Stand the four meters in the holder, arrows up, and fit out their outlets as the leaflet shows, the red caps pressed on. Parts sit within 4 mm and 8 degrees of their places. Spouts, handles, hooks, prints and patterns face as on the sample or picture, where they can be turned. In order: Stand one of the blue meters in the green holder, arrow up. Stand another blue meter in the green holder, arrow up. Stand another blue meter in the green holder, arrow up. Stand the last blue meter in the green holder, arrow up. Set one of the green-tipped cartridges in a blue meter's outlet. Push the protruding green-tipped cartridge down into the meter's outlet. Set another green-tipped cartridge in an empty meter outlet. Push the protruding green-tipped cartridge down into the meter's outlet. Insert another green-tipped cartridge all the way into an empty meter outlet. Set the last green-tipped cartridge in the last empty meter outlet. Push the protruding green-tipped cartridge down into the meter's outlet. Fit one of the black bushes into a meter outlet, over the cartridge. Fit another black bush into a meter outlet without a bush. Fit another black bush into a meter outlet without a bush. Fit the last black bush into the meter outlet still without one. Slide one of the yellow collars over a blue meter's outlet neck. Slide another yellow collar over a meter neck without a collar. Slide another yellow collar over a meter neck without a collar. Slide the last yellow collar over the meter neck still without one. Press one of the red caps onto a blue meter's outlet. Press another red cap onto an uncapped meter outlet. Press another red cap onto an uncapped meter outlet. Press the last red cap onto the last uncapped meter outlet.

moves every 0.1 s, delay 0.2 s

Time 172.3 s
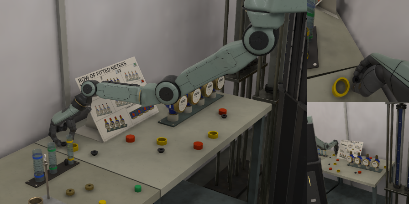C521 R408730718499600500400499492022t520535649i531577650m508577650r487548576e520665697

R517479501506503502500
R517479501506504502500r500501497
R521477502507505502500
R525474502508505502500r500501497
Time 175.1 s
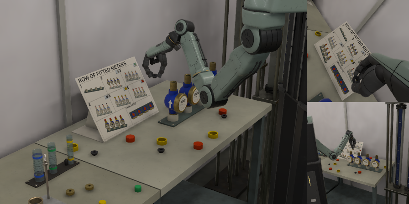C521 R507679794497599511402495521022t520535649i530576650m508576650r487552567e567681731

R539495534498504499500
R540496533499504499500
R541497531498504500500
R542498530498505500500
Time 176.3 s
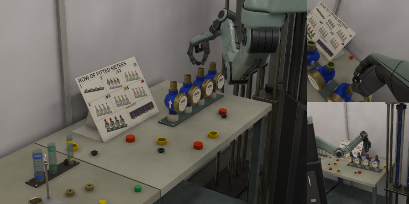C521 R560677835499600501409498541022t520535649i530576650m508576650r487552567e594665753

hold
hold
hold
hold
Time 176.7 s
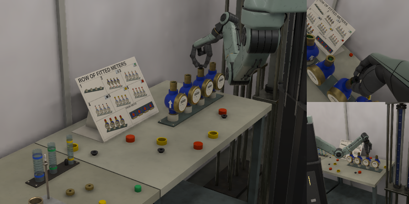C521 R563680836499600502409499542022t520535649i530576650m508576650r487552567e595666752

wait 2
R500501500
R500503500
R500503500
R500502500
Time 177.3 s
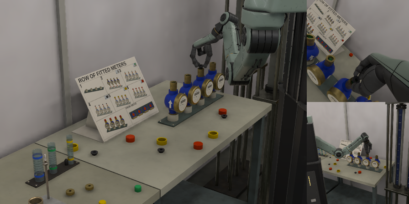C521 R563681836499600502409499542022t520535649i530576650m508576650r487552567e595666752

R500503499
R500504499
R500504500
R500505500
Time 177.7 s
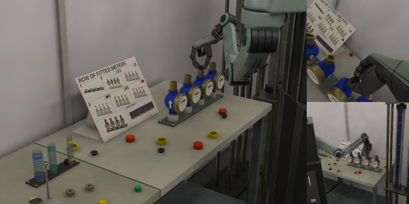C521 R563682836499600502409499542022t520535649i530576650m508576650r487552567e595666752

R500505500
hold
hold
R500501500
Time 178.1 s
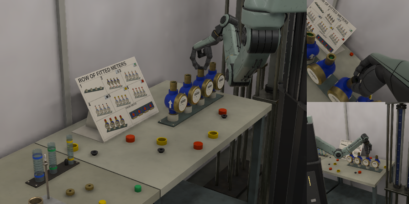C521 R563683836499600502409499542022t520535649i530576650m508575649r487552567e595667751

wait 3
Rt500504499i500498499m500498499
R500500500t500499500i500499500m500499500
Ri500501500m500501500
R499499500
Rt500499500i500502500m500502500
R500498500
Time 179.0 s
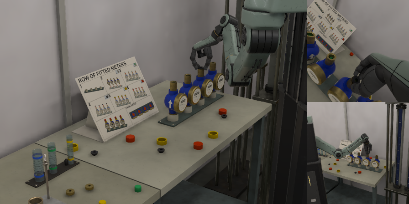C521 R563683836499600502409499542025t519533649i530577650m508576650r487552567e595667751

Rt500495500i500505500m500505500r500500501
R500498500i500506500m500506500r500498505
R500497500t500497500r500499506
R500496500t500505500i500497500m500498501r500497511
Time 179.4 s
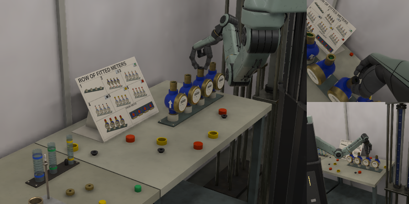C521 R562683836499600502409499542031t519530649i530580650m508580649r487552568e595667751

R500494500t500509500i500492500m500493500
R500493499t500512500i500489500m500490500
R500495499t500506500i500494500m500494500
Rt500505500i500494500m500495500
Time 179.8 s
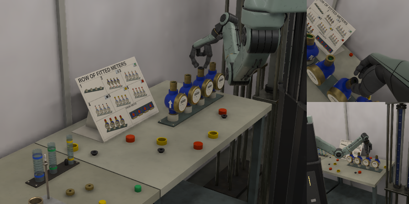C521 R562681836499600502409499542024t519535649i531577650m508578650r487548579e595666752

Rt500502499i500498499m500499499
Rt501507498i500496499m500497499r500500498
Rt500501500i500499500m501500500r500501500
Rt500503500i500498500m500499500r500500499
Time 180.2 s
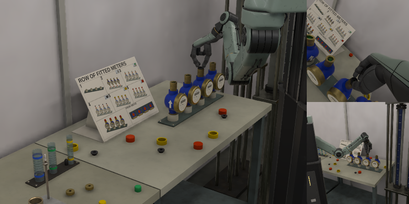C521 R562680836499600502409499542011t520541649i531570650m508572649r487548580e595665752

R501502500t500505498i499497499m500498499r500500497
R501505500t500499500i500501500m500499500r500500501
R500506500i500502501m500499501r500500502
R500507500i501502501m500502501
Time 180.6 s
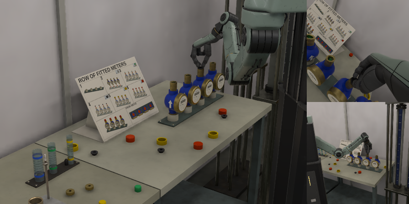C521 R563681836499600502409499542003t520546647i530568649m508570649r487548577e595666752

R500508500t500502500i500499500m500499500r500500499
R500509500t500507498i500498499m500498498r500500496
Rt500506498m500498499
R500509499t500505499r500500496
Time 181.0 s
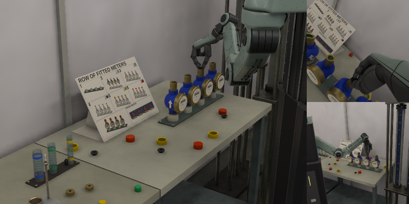C521 R563681836499600503409498542005t520544648i530567649m508569649r487549579e595666752

Rr500500497
Rr500500497
Rr500501497
R500507500t501503499i500501501m500501501r500501497
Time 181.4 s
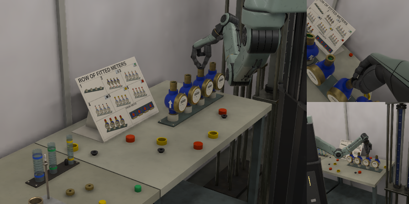C521 R563681836499600503409498542004t519544648i530566648m508568648r487549574e595666752

R500502500t501502499r500501498e500497498
R500493500t501501499r500500501e500489498
R499483500i501502501m500501500r500500503e500482499
R500475499t500497501i501502501m500501501r500499507e500478501
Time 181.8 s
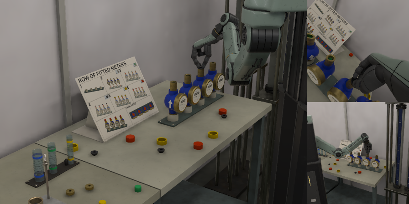C521 R563681836499600502409498542004t519545648i530567649m508569649r487550571e595666752

R500477499r500499507e500479500
R500510500i500501500e500503496
Re500518499
Rr500500501
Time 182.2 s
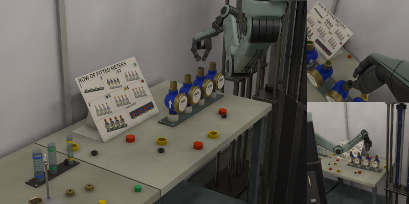C521 R563672836499600503409498542007t519543648i531569650m508570650r487548578e595657752

hold
hold
R507493488500499500500t500497500i500504500m500503499
R513489478500498500500t500493500i500507500m500507499
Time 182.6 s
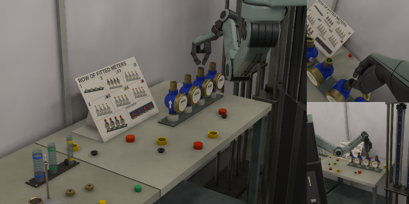C521 R562677836499600502409499542008t519543649i531569650m508570650r487548580e595661752

R519503470500496501500t500490500i500510500m500510500
R523520464499495501500t500489500i500511500m500511500
R523532463498496500500t500490500i500510500m500510500
R521538466499496500500m500506500
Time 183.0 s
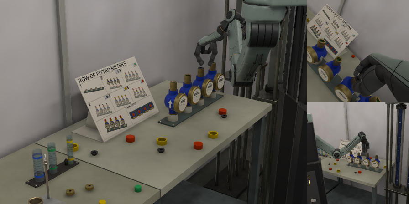C521 R569677826499600503408498538025t519535649i531578650m508579650r487548580e598666748

R520542469499496500500
R520543470499496500500
R519542470499496500500
R519542470499497499500
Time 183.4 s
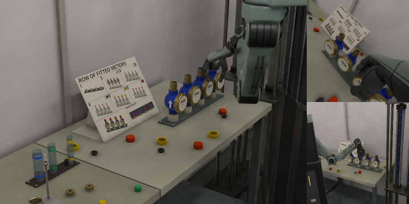C521 R578694811498600502406498533040t519527649i531586650m508586650r487548580e603679733

R518543472499497499500
R516542475499497500500
R512536482499498500500
R506527491
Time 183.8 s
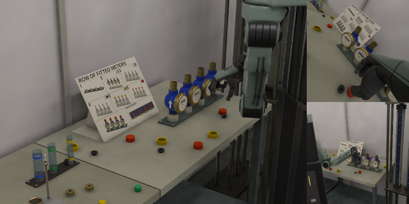C521 R587713798498600501404498528040t519527649i531586650m508586650r487548580e605689718

R502515497500499499500
R500505499
hold
hold
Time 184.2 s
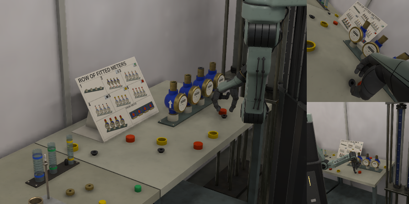C521 R589723795499600501403498526040t519527649i531586650m508586650r487548580e605693711

hold
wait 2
R500509501
R500518501t500502500i500499500m500499500
R500520500t500505500i500496500m500496500
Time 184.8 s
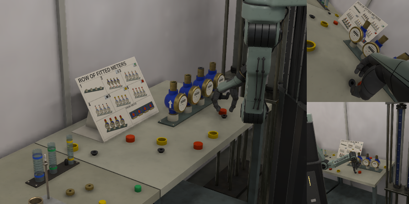C521 R589723795499600501403499526040t519527649i531586650m508586650r487548580e605693711

R500517500t500505500
R500510500t500504500i500496500m500496500
Rt500504500i500496500m500496500
Ri500496500m500496500
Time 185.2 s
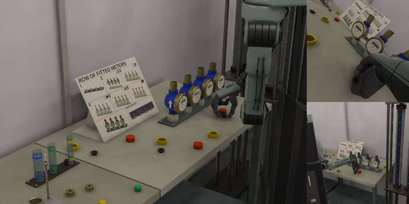C521 R589731795499600500403499526033t520531649i531582650m508582650r487548580e605693710

Rt500504500i500496500m500496500
Rt500505500i500496500m500496500
Rt500505500i500496500m500496500
Rt500501500i500495500m500495500
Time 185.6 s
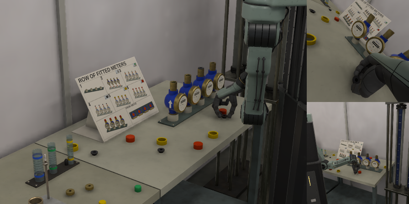C521 R589731795499600501403499526026t520533649i531578650m508578650r487548580e605693710

Rt500504499i500499500m500499500
Rt500508498i499498499m500499499r500500498
Rt501511497i499498499m500498498r500500496
hold
R499497500t501511498i500496499m500496499r500500496e500496500
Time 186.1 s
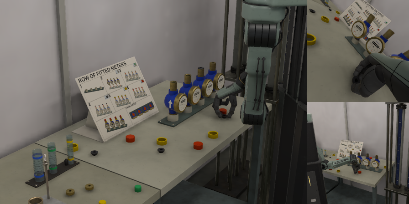C521 R589731795499600501403499526023t520533649i531575650m508576650r487548579e605693710

R499488500t500510498i499495499m500495499r500500497e500487500
R500479500t500509498r500500497e500480500
R501475500r500501497e501478501
R501474499e501479502
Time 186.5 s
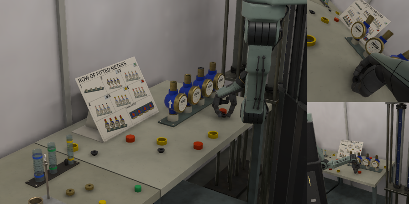C521 R589729795499600500403499526022t520536649i531576650m508576650r487549574e605691710

R500477500r500501497e500480501
R499483500499500500500e500480500
R500490500r500501497e500482499
R500496500
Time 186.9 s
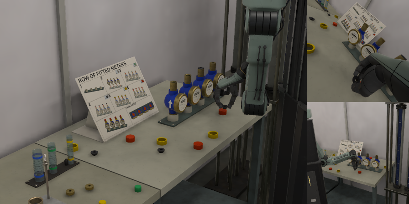C521 R589718795499600501403499526022t520535649i530576650m508576650r487550571e605681710

hold
Rm500495498r500501499
hold
hold
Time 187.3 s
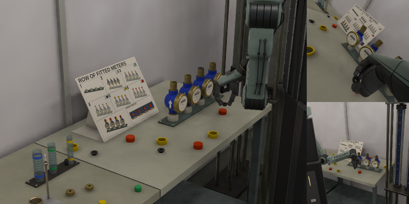C521 R589715795499600500403499526022t520535649i530576650m508576650r487551568e605677710

R500491510500503500500
R499482522500506500500
R499475532501508500500
R498470538501510500500
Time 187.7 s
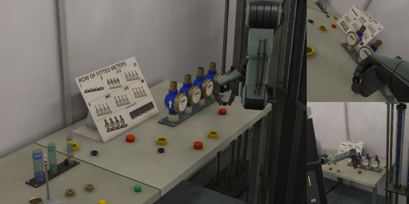C521 R589714797499600500404499528022t520535649i530576650m508576650r487551567e605676711

R498467540501510500500
R498467540500510500500
R498468540500511500500
R497469541501511500500
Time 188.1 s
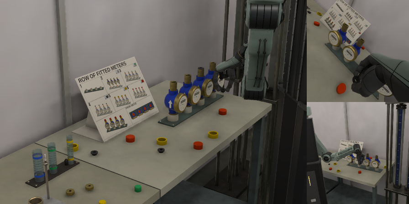C521 R588701813499600501409499541022t520535649i530576650m508576650r487551567e606670724

R496470542501510500500
R495471543501510500500
R494475544501510500500
R492478546502509500500
